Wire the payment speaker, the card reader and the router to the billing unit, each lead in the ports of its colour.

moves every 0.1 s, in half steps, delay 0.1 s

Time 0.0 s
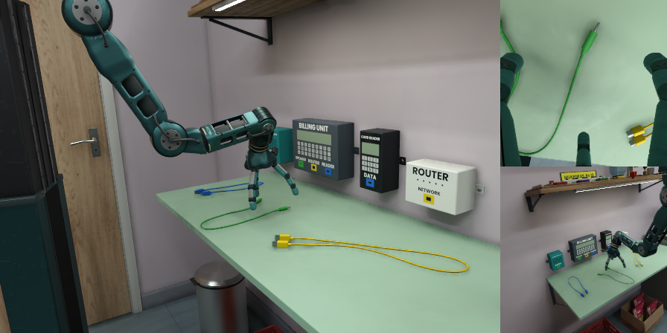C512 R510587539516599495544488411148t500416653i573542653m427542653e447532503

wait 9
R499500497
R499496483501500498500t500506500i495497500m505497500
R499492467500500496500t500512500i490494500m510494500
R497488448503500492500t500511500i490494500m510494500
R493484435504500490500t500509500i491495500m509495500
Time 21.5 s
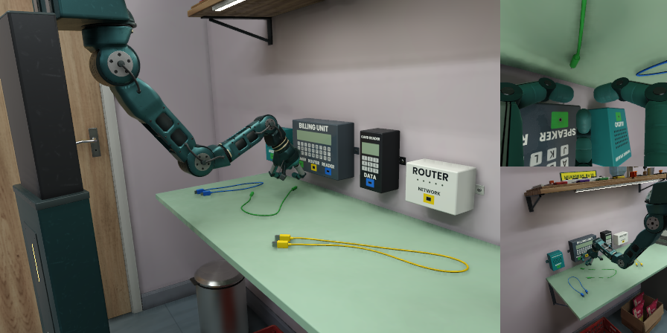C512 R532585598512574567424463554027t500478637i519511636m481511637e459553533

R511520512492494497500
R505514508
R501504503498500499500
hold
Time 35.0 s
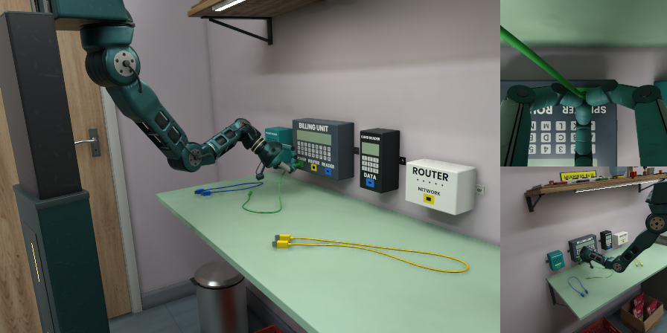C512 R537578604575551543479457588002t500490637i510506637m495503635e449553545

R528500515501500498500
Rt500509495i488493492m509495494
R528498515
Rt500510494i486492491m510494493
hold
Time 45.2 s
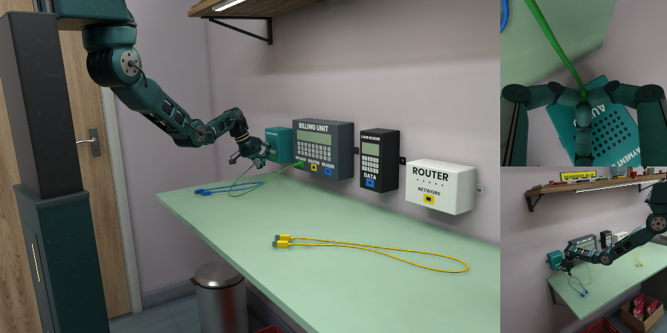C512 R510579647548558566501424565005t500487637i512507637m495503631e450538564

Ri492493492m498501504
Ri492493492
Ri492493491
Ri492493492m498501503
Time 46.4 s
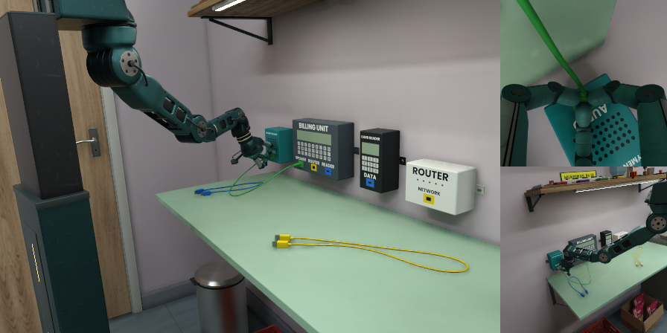C512 R512580649550557565502424565006t500487637i512507637m494503632e451534566

R504496500501502498500i491492491
R502492497503504495500i491492491
R500490496504504493500i491492491
R503490495504504493500t500507495i491492491m500500501
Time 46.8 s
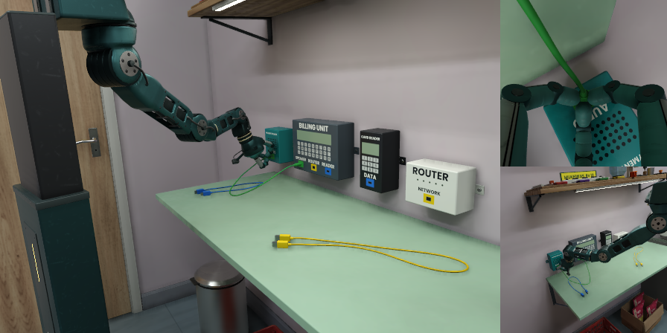C512 R513579649551556565502424565006t500487637i512507637m494504633e451534566

R505492496504504493500i491492491m501499499
R507494500505506492500i491492491m504498496
R508496503508510486500i490492491m504497496
R510496504510512485500t500508494i488491489m505497496
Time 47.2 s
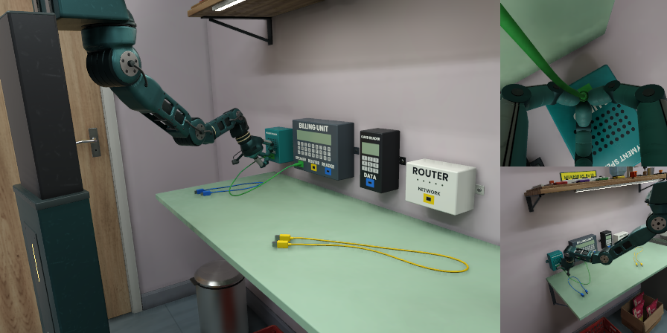C512 R514578648556552565500422563006t500487636i512507636m494503633e450537564

R508498505507508488500t500510492i486489487m505497496
Rt500511492i486489487
R506500501501500498500i486489486
Ri486489486m505497498
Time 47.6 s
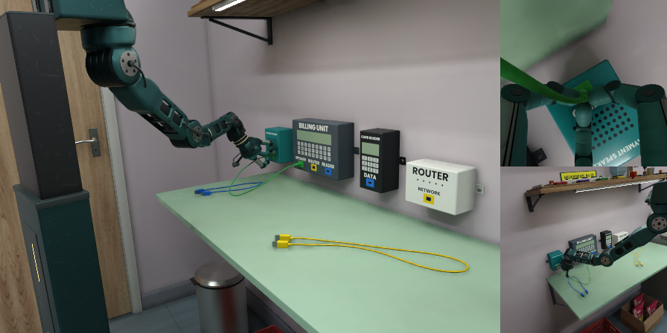C512 R514577649563544564497419559005t500486636i512507636m496503631e447538564

Ri486488486
R506498501i486488486m504498498
Ri486488486
R510498504i486488486
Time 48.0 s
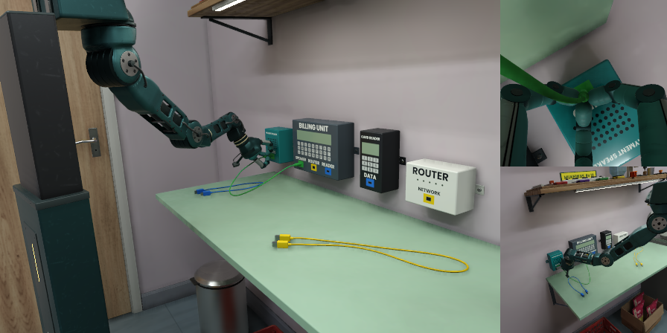C512 R514577649563544564497419559005t500486637i512507636m496502631e447538564

R511500505i486488486m504498499
R513500506t500511491i486488486
R511498505i486488486
Rt500512491i486488486m503498499
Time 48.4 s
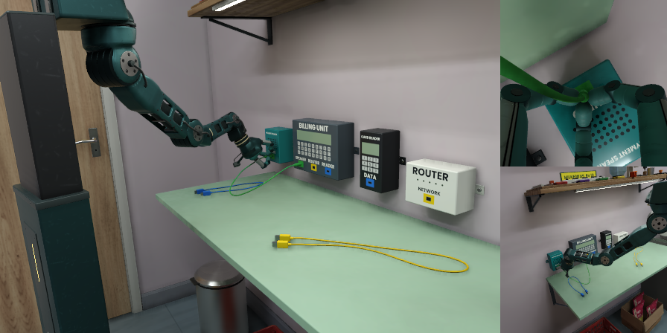C512 R515577649563544564497420559005t500486636i512507636m496503631e448537564

Ri486488486
Ri486488486
R508498503i486488486
R506498501501502498500t500508494i490492491m502499499
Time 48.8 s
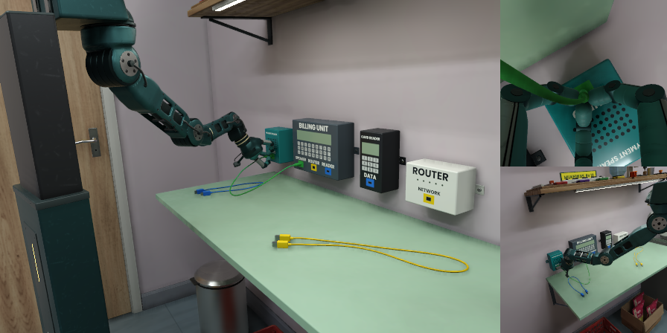C512 R515577649563545564497420559005t500486636i512507636m495503631e448537565

R504498500502504497500t500502499i497498498m501500500
R500498500504504493500t500499500i501500500m499500500
R498498499506506490500t500498500i501501500m499501500
R495500497505506492500t500498500i502501500m498501500
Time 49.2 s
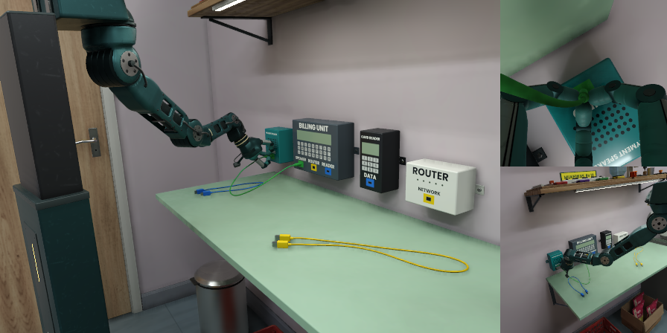C512 R515577649565542563496419558006t500486636i513507636m495503631e447538564

R489504495t500497500i502501500m497502500
R485504493500498500500t500496500i503502500m496502500
R485504493498496503500t500498500i502501500m495503501
R486504492496494507500m494503503
